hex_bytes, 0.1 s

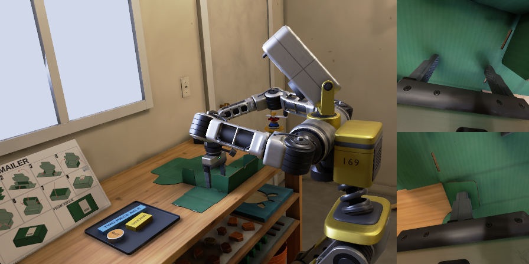R 31 585 1461, 0 100 0, -61 0 -79, 0. L 18 607 1297, 0 100 0, -62 0 -79, 94. Base. Camera 622, -3 29 96, 100 10 0

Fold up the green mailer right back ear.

800813845800800800FFF80080080080080080024B800800800
